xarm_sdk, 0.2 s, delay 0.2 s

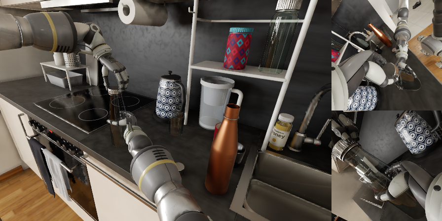R 550 392 118, -15 99 0, 99 15 1, 61, tips 14 2 104, 19 76 105, 5 76 105, -9 77 102, -24 83 89. L 551 385 239, 0 0 -100, -9 100 0, 39, tips 22 -16 104, 15 -69 105, 1 -67 105, -11 -60 102, -23 -64 92. Camera 163 -94 433, 76 50 -43, 56 -83 3
right.set_servo_cartesian([550.5, 391.5, 117.9, 67.2, -89.6, -148.7])
right.set_gripper_position(643)
right.move_thumb(13.8, 2.4, 104.3)
right.move_index(18.8, 76.0, 105.2)
right.move_middle(4.5, 76.0, 105.1)
right.move_ring(-9.4, 76.6, 102.1)
right.move_little(-24.3, 82.8, 88.6)
left.set_servo_cartesian([551.0, 384.8, 239.1, -179.9, -0.1, -174.7])
left.set_gripper_position(410)
left.move_thumb(22.0, -16.2, 104.1)
left.move_index(15.1, -68.6, 105.4)
left.move_middle(1.0, -66.7, 105.2)
left.move_ring(-10.6, -59.9, 101.9)
left.move_little(-23.0, -63.6, 91.9)

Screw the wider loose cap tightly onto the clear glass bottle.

right.set_servo_cartesian([549.7, 390.9, 112.1, 192.3, -89.9, 87.2])
right.set_gripper_position(658)
right.move_thumb(13.1, 2.1, 104.3)
right.move_index(19.0, 77.0, 105.2)
right.move_middle(4.7, 77.0, 105.1)
right.move_ring(-9.3, 77.6, 102.1)
right.move_little(-24.3, 82.8, 89.1)
left.set_servo_cartesian([551.7, 384.8, 238.1, -180.0, -0.2, -175.7])
left.set_gripper_position(430)
left.move_thumb(22.1, -15.0, 104.1)
left.move_index(15.0, -69.7, 105.4)
left.move_middle(1.0, -67.7, 105.2)
left.move_ring(-10.6, -62.2, 102.0)
left.move_little(-23.0, -63.9, 91.9)
